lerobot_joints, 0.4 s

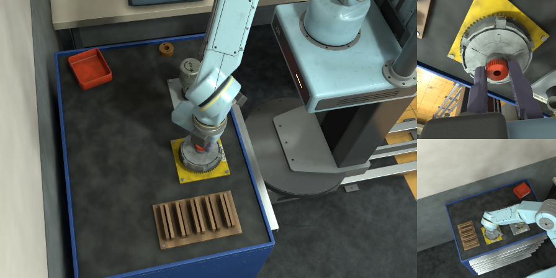R joints -20 43 25 101 -38 48 0, 479 315 68, -1 1 -100, 72 -70 -1, 24. Torso joints 542. Camera 653 800 935, -18 -49 -85, -97 23 7
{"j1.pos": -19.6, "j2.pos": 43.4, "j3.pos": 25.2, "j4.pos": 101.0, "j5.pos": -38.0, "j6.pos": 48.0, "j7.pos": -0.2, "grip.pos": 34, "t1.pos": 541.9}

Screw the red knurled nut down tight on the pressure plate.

{"j1.pos": -28.3, "j2.pos": 42.6, "j3.pos": 11.8, "j4.pos": 98.4, "j5.pos": -23.9, "j6.pos": 46.8, "j7.pos": 41.4, "grip.pos": 27, "t1.pos": 541.9}
